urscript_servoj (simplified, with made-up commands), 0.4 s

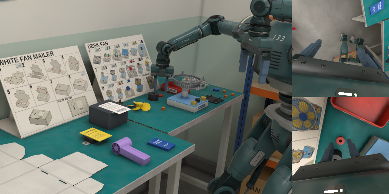R joints 46 88 -68 98 -95 68 -61, 351 -508 37, -1 0 -100, -95 32 0, 42. L joints -18 125 43 122 -51 89 -130, 329 256 345, 0 0 -100, 0 -100 0, 110. Torso joints 398. Base. Camera 1019 1368 679, -29 -90 -33, -96 28 8
right: servoj([0.8013, 1.5394, -1.1930, 1.7128, -1.6562, 1.1940, -1.0619])
right: rq_move(159)
left: servoj([-0.3199, 2.1795, 0.7563, 2.1220, -0.8985, 1.5464, -2.2713])
left: rq_move(0)
set_torso([0.398])
set_base([0.000, 0.000, 0.0000])

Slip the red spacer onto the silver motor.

right: servoj([0.7693, 1.5074, -1.2145, 1.6777, -1.6748, 1.1428, -1.0642])
set_base([0.000, 0.000, 0.0001])
